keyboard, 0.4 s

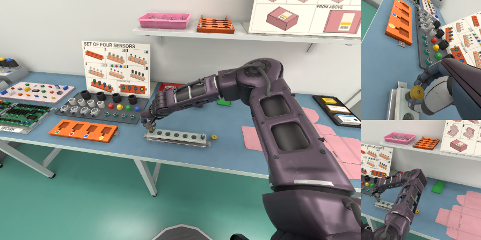R -133 457 395, 0 100 0, -78 0 62, 22, tips 13 21 105, 20 55 106, 6 55 105, -8 34 56, -18 33 50. Base. Head -12 46. Camera 523, 0 72 69, 100 0 0

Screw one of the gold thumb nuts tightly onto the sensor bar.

> x20 thumb 3 29 -13 index -2 -16 -5 middle -1 -14 -7 ring 0 0 -3 little 1 0 -3
